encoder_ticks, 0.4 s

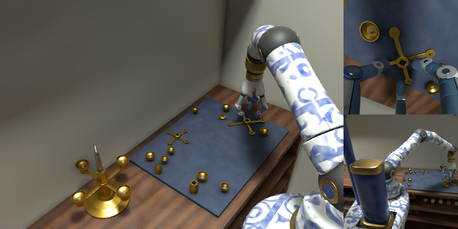R joints 31 58 -26 71 26 56 -62, 470 -412 73, 0 -1 -100, 100 4 0, 45, tips 0 -31 147, 26 15 147, -26 15 146. Torso joints 585. Base. Camera 53 522 802, 53 -60 -60, -77 -64 -3
2396,2708,1754,2857,2343,2687,1342,45,0,-31,147,26,15,147,-26,15,146,585,0,0,2048

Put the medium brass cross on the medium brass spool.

2403,2753,1772,2855,2351,2639,1338,45,0,-31,147,27,15,147,-26,15,146,585,0,0,2048
